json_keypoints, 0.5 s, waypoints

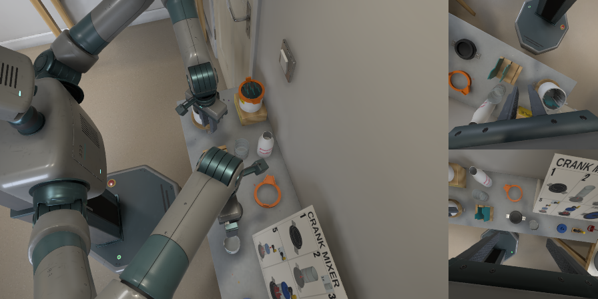R 470 -295 297, 0 0 -100, 0 -100 0, 128. L 494 26 152, 0 1 -100, -59 81 1, 26. Camera 449 -485 1062, 7 41 -91, 97 -24 -3
{"right": {"points": [470.7, -294.7, 417.3, 470.4, -220.5, 297.4, 470.4, -368.5, 297.2]}, "left": {"points": [493.9, 25.0, 271.9, 480.3, 44.5, 152.1, 507.3, 7.7, 151.7]}}

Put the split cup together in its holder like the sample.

{"right": {"points": [470.4, -294.8, 417.3, 470.3, -220.6, 297.4, 470.2, -368.6, 297.2]}, "left": {"points": [480.8, -46.7, 253.1, 479.9, -23.8, 133.1, 480.5, -69.5, 133.1]}}
